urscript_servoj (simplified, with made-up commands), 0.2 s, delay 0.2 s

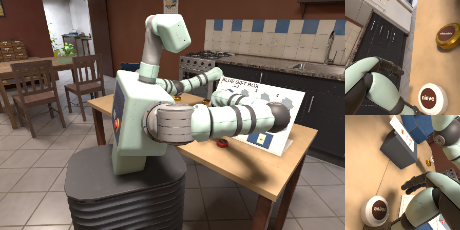R joints 98 31 -80 107 91 -51 11, 404 128 74, 16 6 -98, -16 99 4, 75, tips 12 -5 105, 18 83 105, 4 83 105. L joints 65 47 -10 52 73 -79 -3, 719 415 74, 9 15 -98, -94 33 -3, 75, tips 13 4 105, 18 -83 105, 3 -83 105. Torso joints 170. Base. Camera -80 -707 545, 31 86 -41, 94 -33 1
right: servoj([1.7061, 0.5440, -1.3916, 1.8657, 1.5966, -0.8913, 0.1973])
right: rq_move(16)
right: set_thumb([0.012, -0.005, 0.105])
right: set_index([0.018, 0.083, 0.105])
right: set_middle([0.004, 0.083, 0.105])
left: servoj([1.1372, 0.8177, -0.1828, 0.9125, 1.2727, -1.3728, -0.0518])
left: rq_move(19)
left: set_thumb([0.013, 0.004, 0.105])
left: set_index([0.018, -0.083, 0.105])
left: set_middle([0.003, -0.083, 0.105])
set_torso([0.170])
set_base([0.000, 0.000, 0.0000])

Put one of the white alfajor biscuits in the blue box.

right: servoj([1.6037, 0.5053, -1.4409, 1.8327, 1.4406, -0.8475, 0.2090])
right: rq_move(63)
right: set_thumb([0.013, 0.003, 0.105])
right: set_index([0.018, 0.074, 0.105])
right: set_middle([0.004, 0.074, 0.106])
left: servoj([1.0524, 0.7868, -0.1838, 0.9058, 1.2400, -1.2607, -0.1211])
left: rq_move(58)
left: set_thumb([0.013, -0.001, 0.104])
left: set_index([0.018, -0.074, 0.105])
left: set_middle([0.003, -0.075, 0.105])
